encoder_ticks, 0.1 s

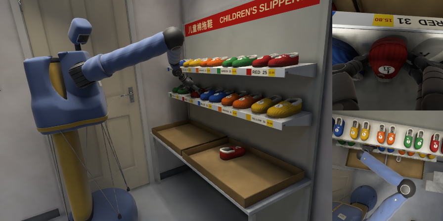R joints 108 28 -112 108 -58 -28 70, 901 -38 413, 66 10 -75, -13 99 1, 79, tips 0 -54 177, 15 48 178, -15 48 178. Torso joints 667. Base. Camera 171 -1548 729, 27 93 -26, 95 -31 -9
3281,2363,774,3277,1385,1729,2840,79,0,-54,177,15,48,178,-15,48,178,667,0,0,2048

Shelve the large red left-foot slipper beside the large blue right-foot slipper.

3281,2362,773,3276,1385,1728,2839,65,0,-39,175,15,36,176,-15,34,177,667,0,0,2048
